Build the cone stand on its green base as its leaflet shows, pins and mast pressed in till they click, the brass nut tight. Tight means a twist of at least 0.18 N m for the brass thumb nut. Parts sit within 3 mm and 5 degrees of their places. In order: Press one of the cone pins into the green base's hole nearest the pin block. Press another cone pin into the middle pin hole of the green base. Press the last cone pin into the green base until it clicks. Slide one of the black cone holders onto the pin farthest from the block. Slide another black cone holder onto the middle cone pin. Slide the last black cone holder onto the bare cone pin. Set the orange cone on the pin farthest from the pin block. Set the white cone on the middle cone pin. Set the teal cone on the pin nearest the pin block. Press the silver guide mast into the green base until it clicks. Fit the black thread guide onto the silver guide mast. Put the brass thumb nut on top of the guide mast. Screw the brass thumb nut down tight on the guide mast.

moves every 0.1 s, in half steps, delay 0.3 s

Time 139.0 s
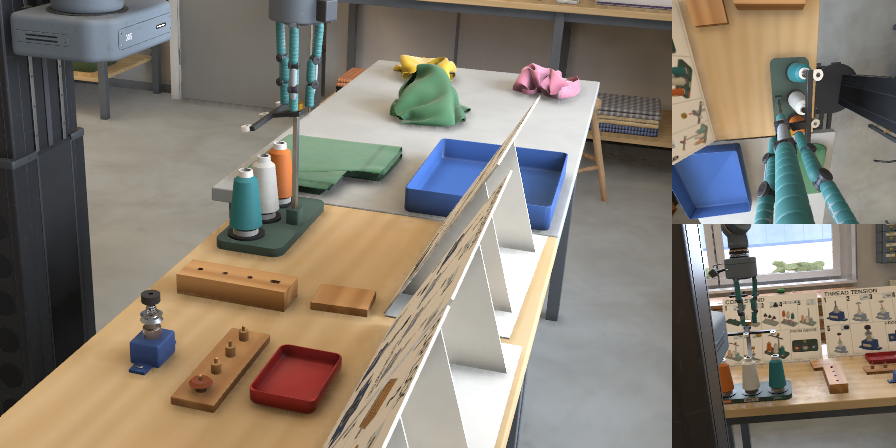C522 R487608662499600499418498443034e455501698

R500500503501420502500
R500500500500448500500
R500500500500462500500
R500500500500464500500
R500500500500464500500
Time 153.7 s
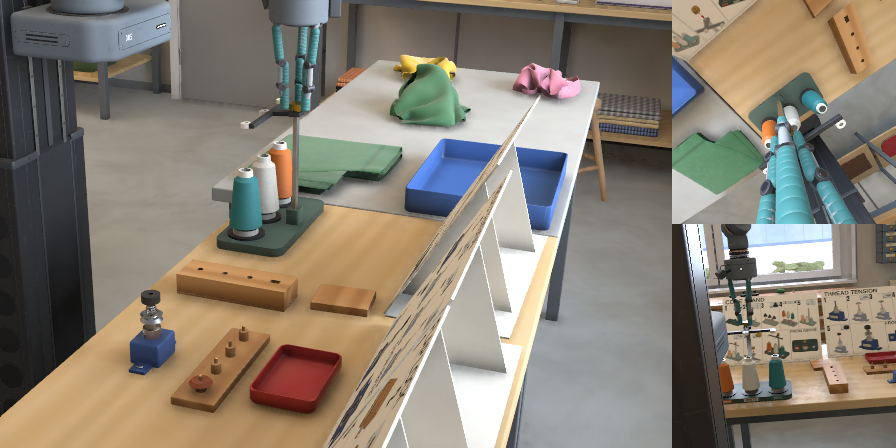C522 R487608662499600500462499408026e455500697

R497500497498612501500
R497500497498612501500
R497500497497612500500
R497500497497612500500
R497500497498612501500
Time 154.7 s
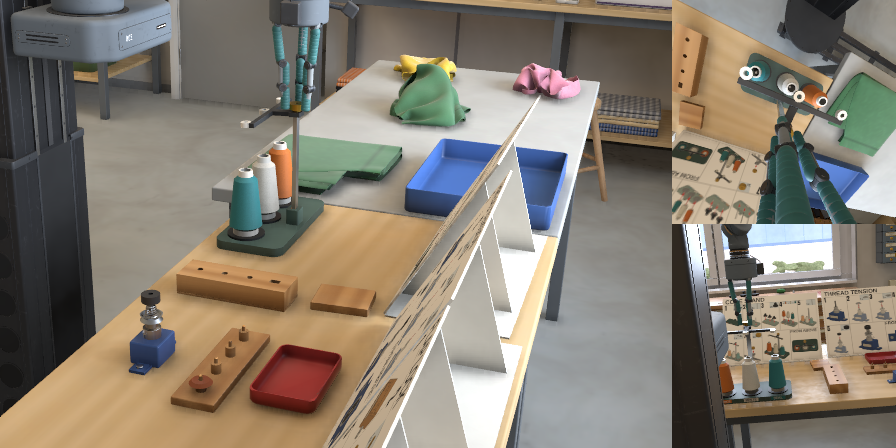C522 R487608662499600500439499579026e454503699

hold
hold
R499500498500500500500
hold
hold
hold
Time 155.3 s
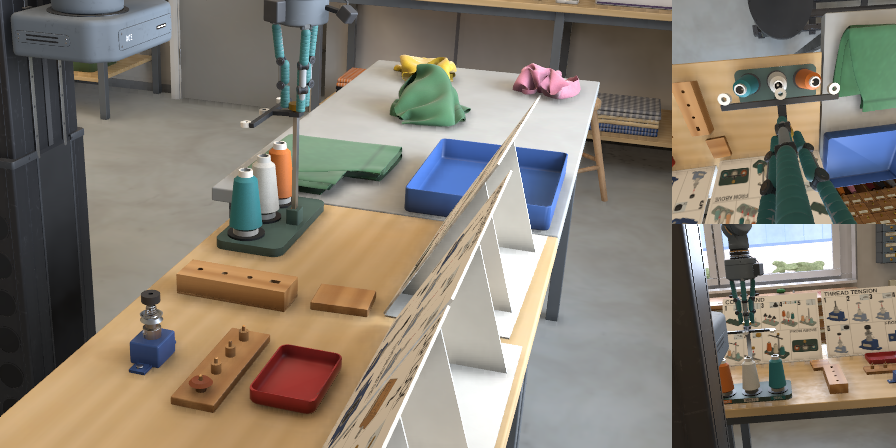C522 R487608662499600500465500594026e454504700

R500500500500500500500
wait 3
R499500498500492500508
R499500498498454501500
R496500498498414501500
R498500501500398500500
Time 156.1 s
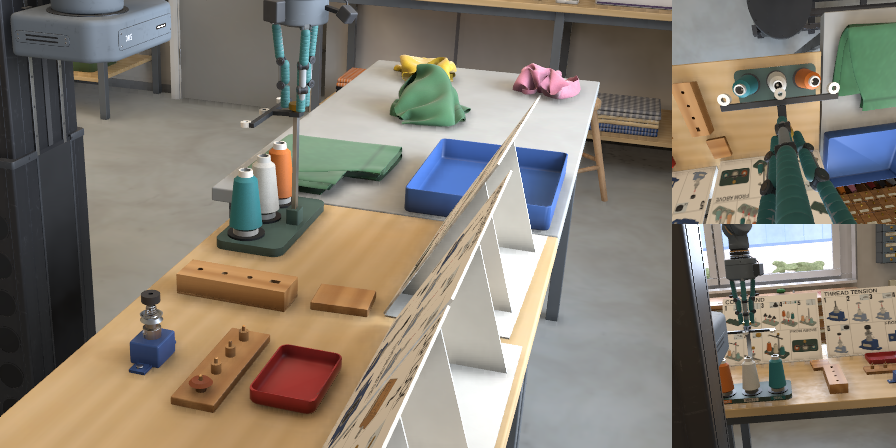C522 R487608662499600501464499593027e454504700

R500500500502396499500
R500500500500394500500
R500500500500396500500
R500500500501394502500
R500500500503394500500
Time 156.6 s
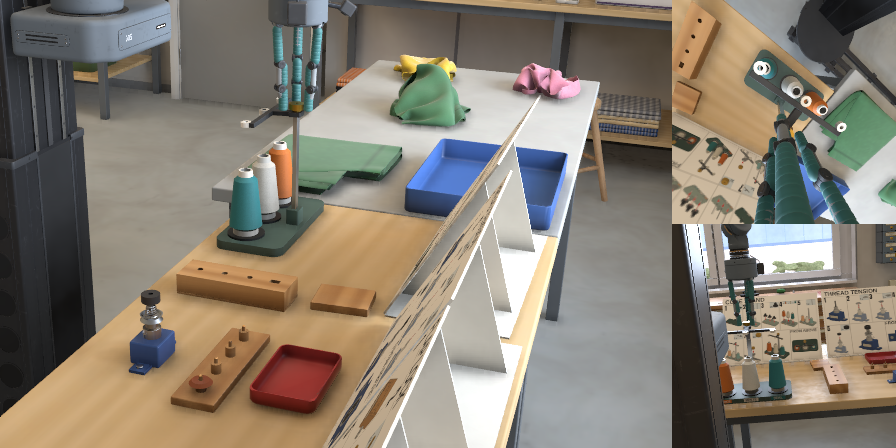C522 R487608662499600499405499531034e454502699

R500500500503396500500
R500500500500396500500
R500500500500394500500e500498500
R500500500503394500500
R500500500503394500500
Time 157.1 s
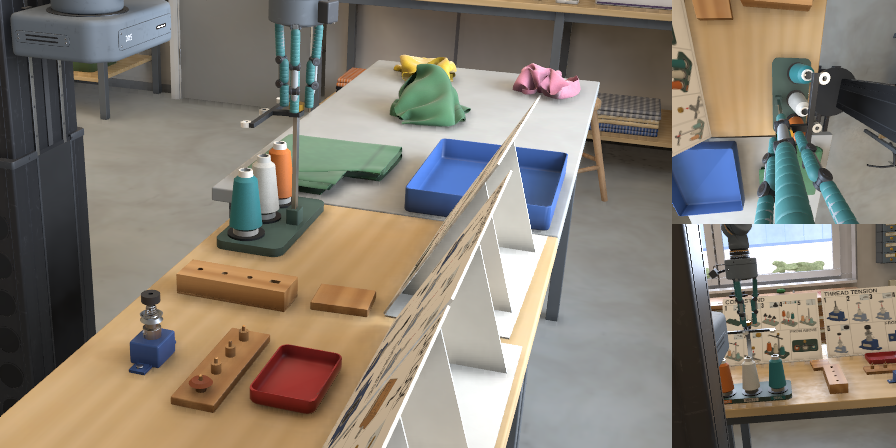C522 R487608662499600499421499439034e455500698

R500500500500396500500
R500500500500396500500
R498500501500394500500
R500500500501394502500
R500500500501394502500
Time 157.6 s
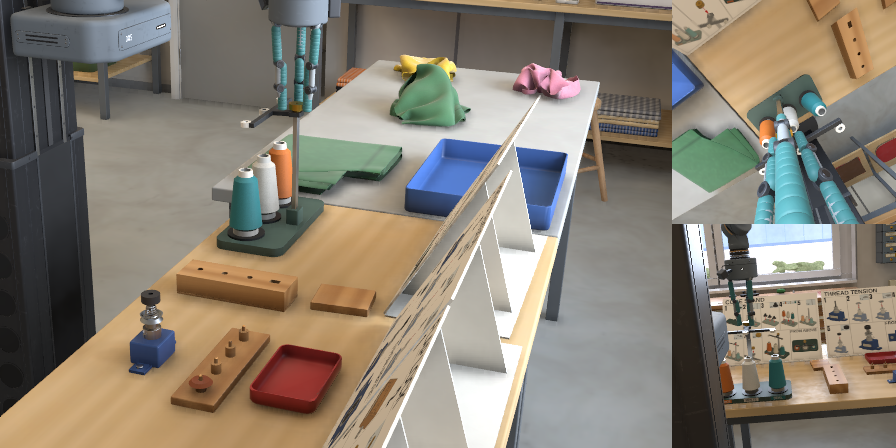C522 R487608662499600499506499400034e455499697

R500500500503396500500
R500500500502396499500
R499500498500394500500e500498497
R500500500500396500500
R501500502501396502500
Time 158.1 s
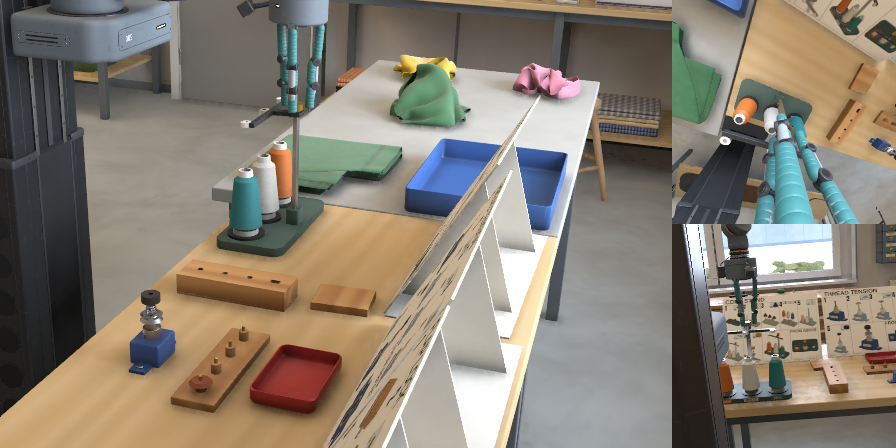C522 R487608662499600500586501450034e455497694

R500500500501410502489
R499500498500486500500
R499500498499566498500
R500500500499604498500
R502498499500612500500
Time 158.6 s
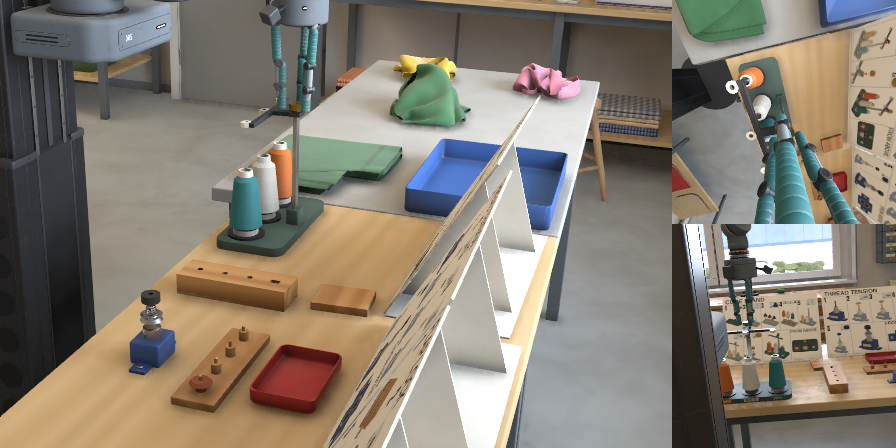C522 R487608662499600499598501518029e455496693

R500498497500614500500
R500498497499614498500
R500498497497614500507e499510514
R499498496498612501500
R499498496498612501500
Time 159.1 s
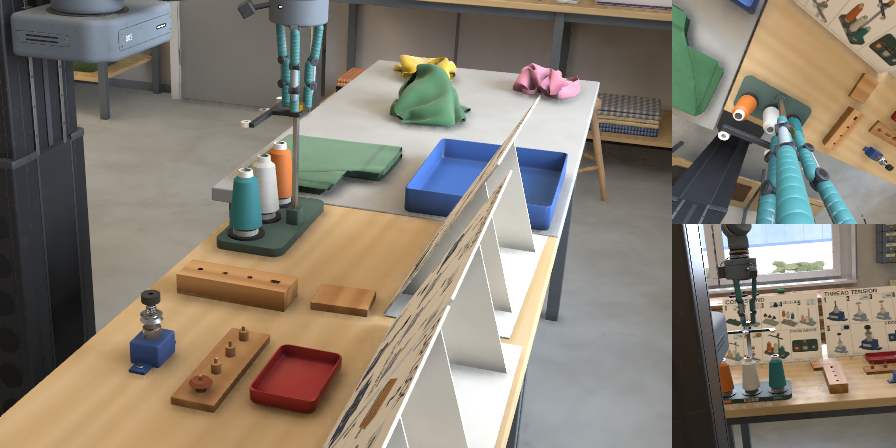C522 R487608662499600500568501426026e455498695

R497500497497614500500
R497500497497612500506
R497500497497612500500
R497500497498614501500
R497500497498608501500
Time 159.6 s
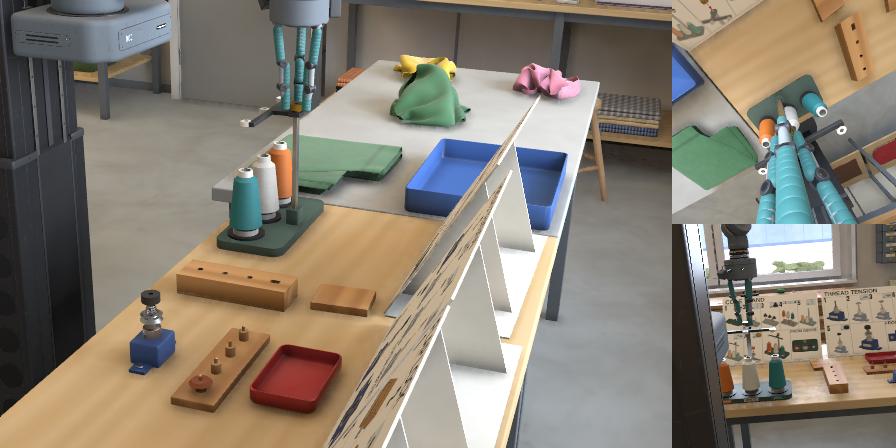C522 R487608662499600500471500404026e455500697

R496500498500582500500
R496500498500554500500
R496500498498540501500
R496500498498538501500
R496500498498536501500
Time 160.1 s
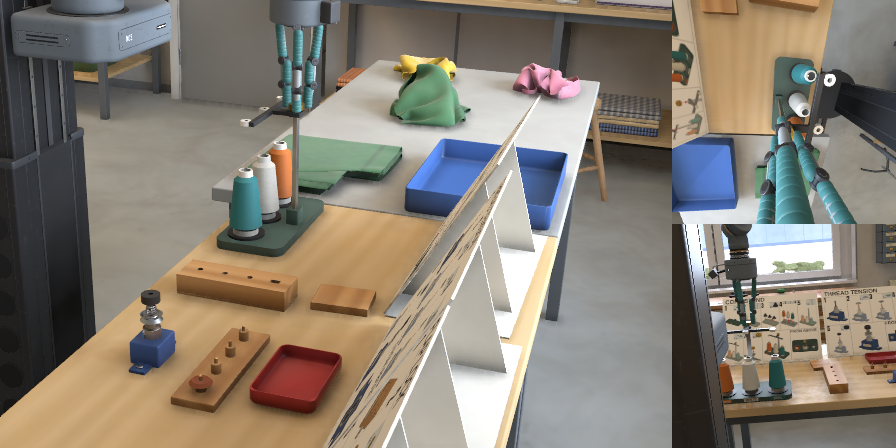C522 R487608662499600500410499457026e455501698

R496500498498542501500
R496500498498568501500
R496500498498596501500e496510511
R496500498498610501500
R496500498498610501500
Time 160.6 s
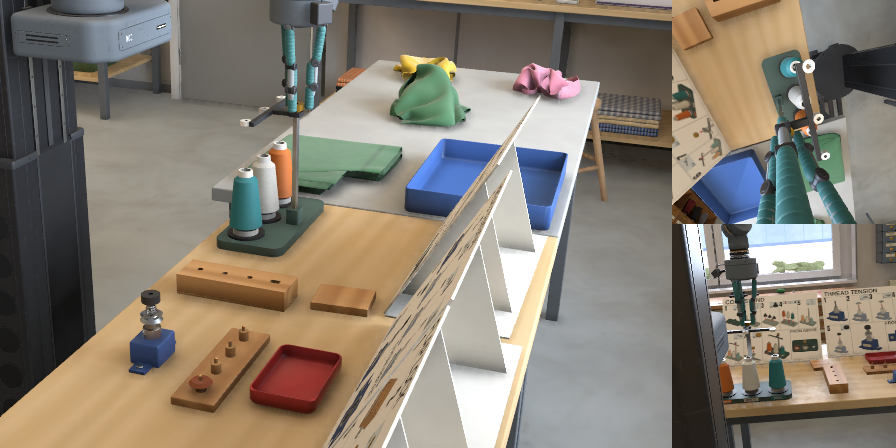C522 R487608662499600500400499491026e455502698

R496500498498612501500
R497500500498606501500
R497500500498566501500
hold
hold
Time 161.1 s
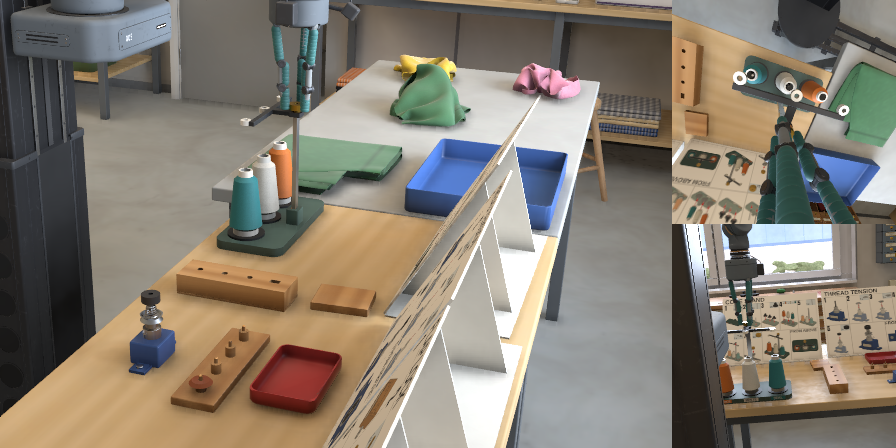C522 R487608662500600500447500585026e454504700

hold
R497500500498458501510
R497500500498418501509
R497500500500400500500
R498500501501400502500
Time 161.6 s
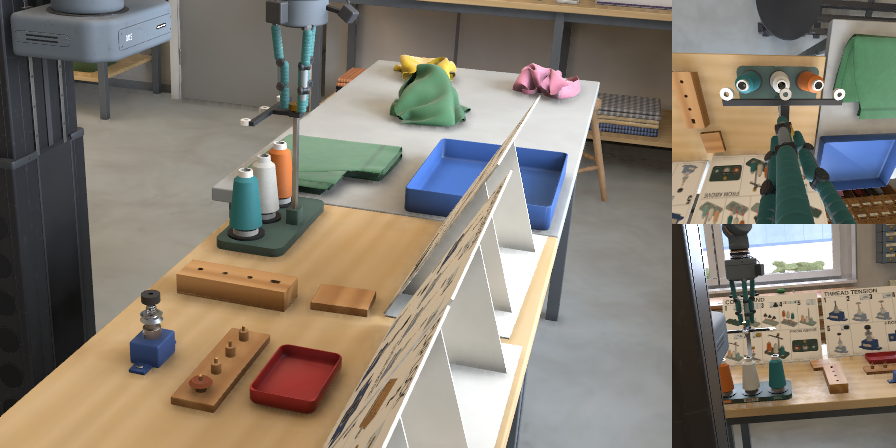C522 R487608662500600500447500585028e454504700

R500500500501402502500
R500500500500402500500
R500500500502400499500
R498500501501400502500e502500499
R500500500501402502500
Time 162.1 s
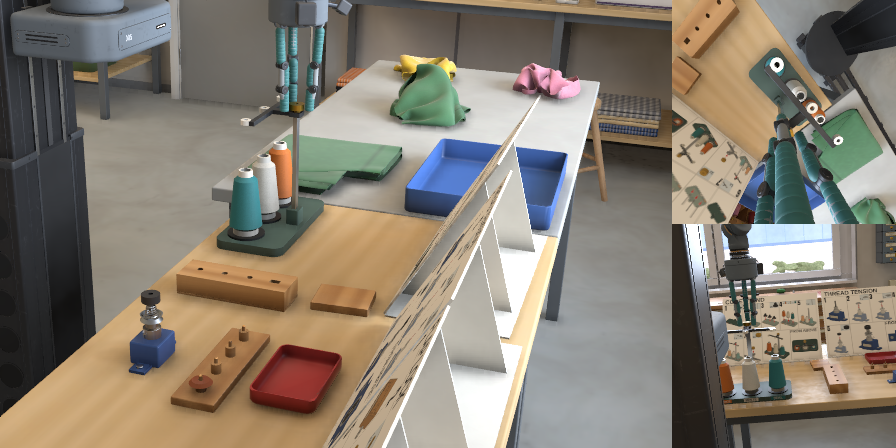C522 R487608662499600499400499509035e454502699

R501500502500402500500
R502500499502402499500
R500500500503416500489
R499500498501486502500
R500500500500562500500
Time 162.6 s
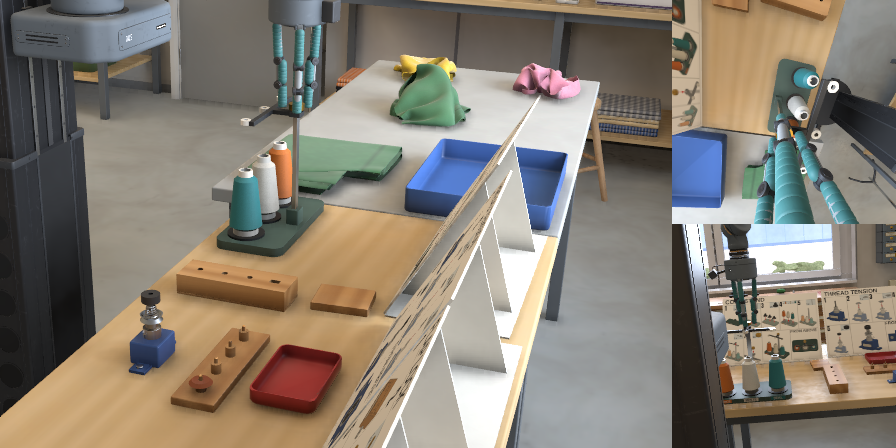C522 R487608662499600499432499426035e454501698

R500500500499600498500
R499500498500610500500
R499500498498610501500
R499500498498604501496
R500500500500482500500
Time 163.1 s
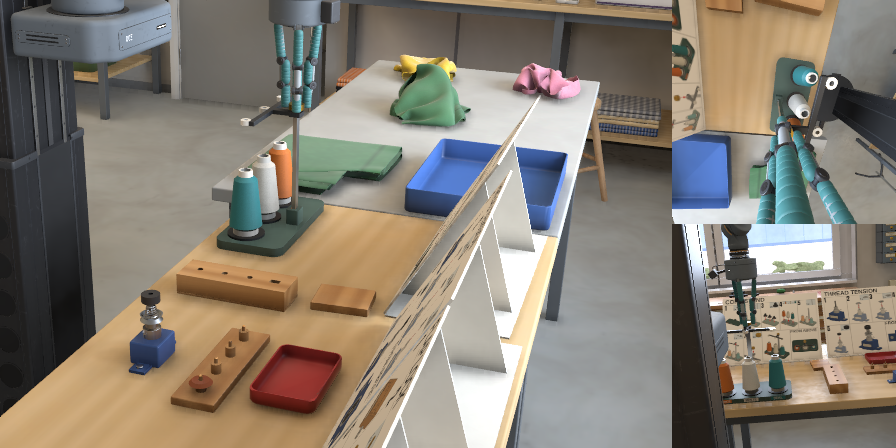C522 R487608662499600500411499454026e454501698

hold
hold
hold
hold
R498500501500500500490
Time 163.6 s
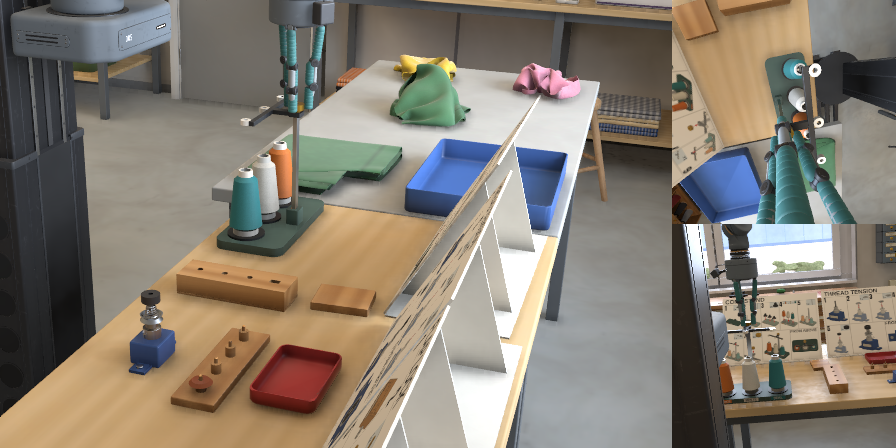C522 R487609662499600500403499475026e455501698

hold
hold
hold
hold
R498500501500506500500
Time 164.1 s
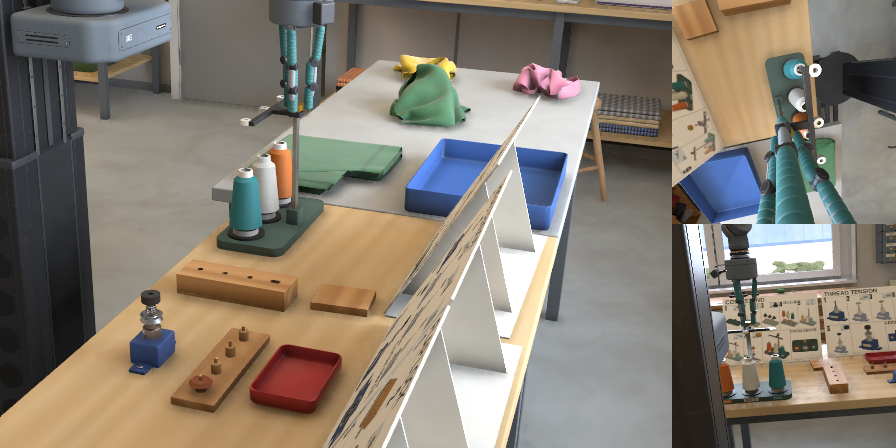C522 R487609662499600500403499475026e455501698

R498500501500512500500
R498500501500518500500
R498500501501520502500
R498500501501514502500
hold
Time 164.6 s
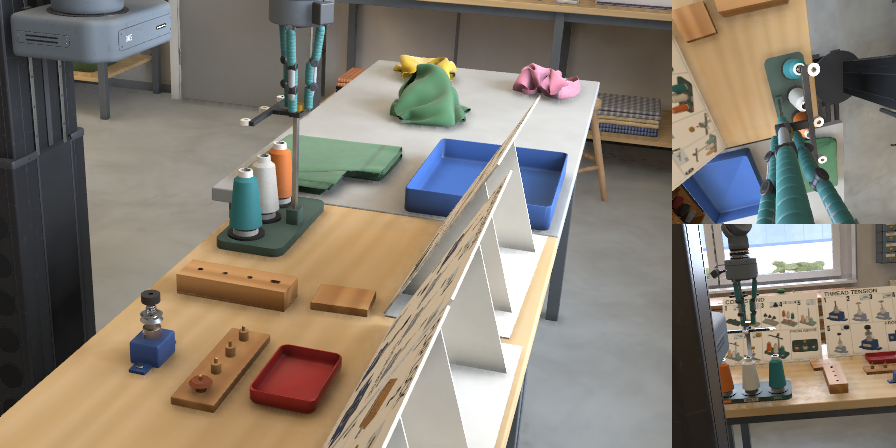C522 R487609662499600500402499480025e455501698

hold
R498500501500504500518
hold
hold
hold
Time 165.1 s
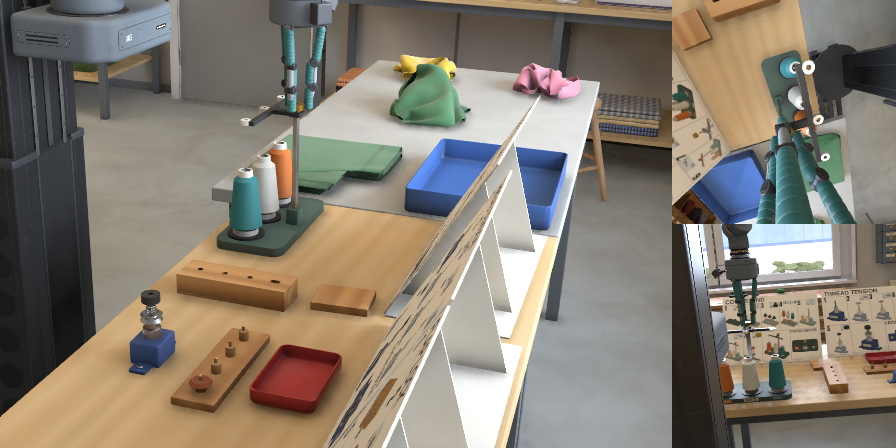C522 R487609662499600500401499485026e455501698

R502500499
hold
hold
hold
R500486500500500500506
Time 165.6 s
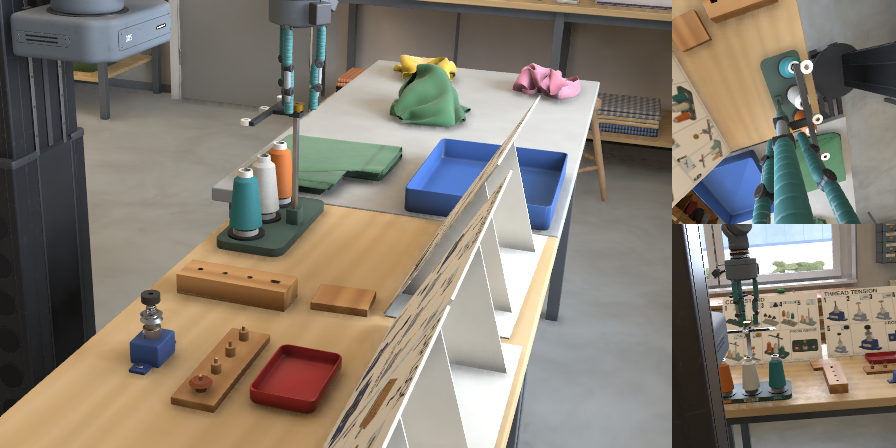C522 R487609662499600500401499486044e455501698

R500468500
R497444505
R487428513500500500530
R472428529
R459438542
R462456539
